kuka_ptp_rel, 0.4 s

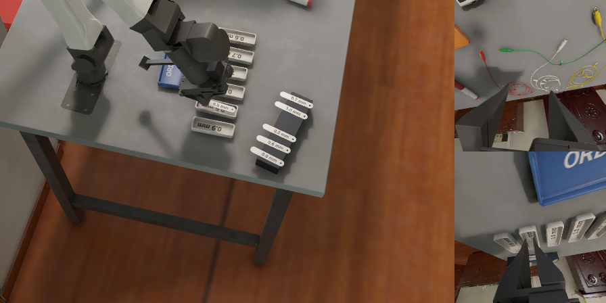R joints -2 -18 144 24 88 -2, 317 -306 29, 51 1 -86, -1 100 1, 12. L joints 1 -15 122 48 88 -24, 331 307 107, 42 -5 -91, 39 91 14, 75. Camera 484 -938 1138, -7 43 -90, 96 27 5

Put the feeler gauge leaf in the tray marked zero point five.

R: PTP_REL {A1 -0.11, A2 0.78, A3 0.95, A4 -1.44, A5 0.00, A6 0.00}
R: GRIP(10.2)
